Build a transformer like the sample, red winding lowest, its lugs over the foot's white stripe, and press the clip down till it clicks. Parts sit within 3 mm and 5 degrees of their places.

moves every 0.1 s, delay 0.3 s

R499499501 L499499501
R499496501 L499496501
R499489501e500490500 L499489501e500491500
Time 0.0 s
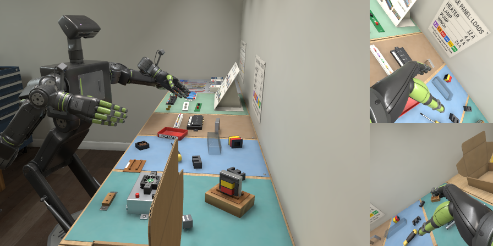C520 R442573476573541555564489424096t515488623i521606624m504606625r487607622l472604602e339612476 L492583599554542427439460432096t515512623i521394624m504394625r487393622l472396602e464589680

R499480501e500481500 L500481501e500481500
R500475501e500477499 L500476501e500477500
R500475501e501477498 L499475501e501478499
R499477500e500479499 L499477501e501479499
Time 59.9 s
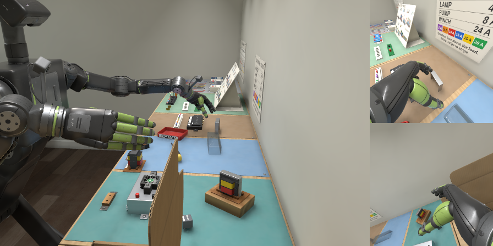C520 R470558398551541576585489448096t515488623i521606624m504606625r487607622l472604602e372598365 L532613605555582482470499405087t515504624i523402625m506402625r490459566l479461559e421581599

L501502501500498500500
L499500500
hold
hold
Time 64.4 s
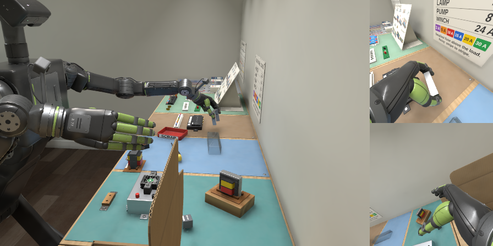C520 R470558399551541576585489449096t515488623i521606624m504606625r487607622l472604602e372598365 L534613602551581472452500412062t516493624i524418625m506414625r490459559l479460553e421580600

L471490468499529501500
L472491468499529500500
L472493468499529500500t499479498m501513498r500499499l500499499
L473493469499529500500
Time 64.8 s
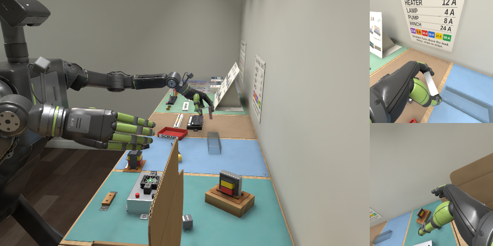C520 R470558398551541576585489449096t515488623i521606624m504606625r487607622l472604602e372598365 L523607589537582456423500436062t516493624i524418625m505414625r490458557l478459552e411576607

L474494469499529500500
L473495468500530500500
L474496469500529501500
L474496469499529501500
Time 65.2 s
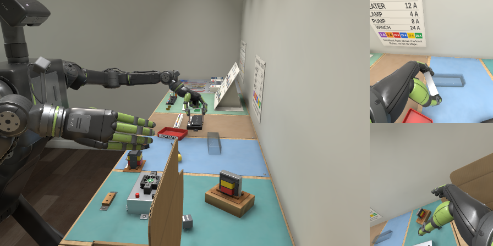C520 R470558398551541576585489449096t515488623i521606624m504606625r487607622l472604602e372598365 L510605575515582444403500474062t516493624i524418625m506414625r490457556l478458551e404573611

L474496469499529500500
L473497468499529500500
L474497467499529500500
L474497467500529501500
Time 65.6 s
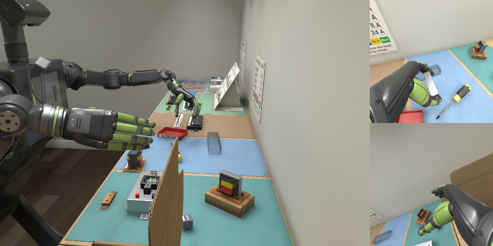C520 R470558398551541576585489449096t515488623i521606624m504606625r487607622l472604602e372598365 L498603562490582443402500518062t516493624i524418625m506414625r490457556l478458551e405574611

L473498467500528501500
L473498466500528500500
L472498466500528500500e520506485
L471498465500529501500e521505483
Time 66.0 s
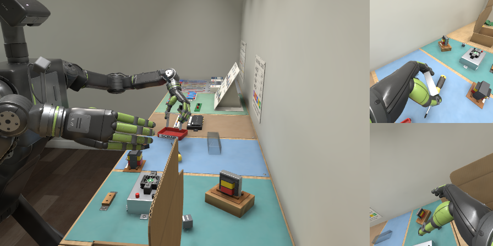C520 R470558398551541576585489449096t515488623i521606624m504606625r487607622l472604602e372598365 L486603548466582453419500558062t516493624i524418625m506414625r490457556l478458551e411578607

L470499464500529501500
L468499462499528500500
L467500461499528500500
L466501460500528500500
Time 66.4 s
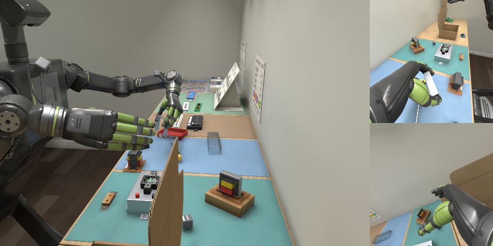C520 R470558398551541576585489449096t515488623i521606624m504606625r487607622l472604602e372598365 L471603532448582475456499590062t516493624i524418625m506414625r490457556l478458551e422582598

L468502462500525500500
L473504469500519500500
L480506478500512500500
L487506487499506501500
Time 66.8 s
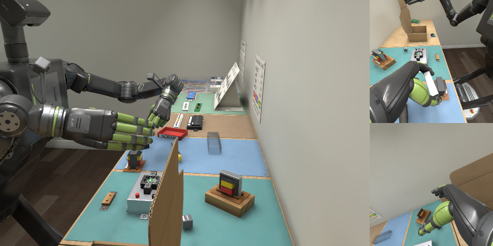C520 R470558398551541576585489448096t515488623i521606624m504606625r487607622l472604602e372598365 L457604515443582498495500600062t516493624i524418625m506414625r490457556l478458551e430586587

L494504496499502501500
hold
hold
Li498507499m501513498
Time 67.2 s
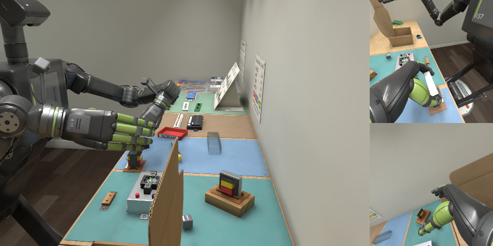C520 R470558398551540576585489449096t515488623i521606624m504606625r487607622l472604602e372598365 L451606509442582504508500600062t516493624i524418625m506414625r490457556l478458551e432589582

hold
hold
hold
hold
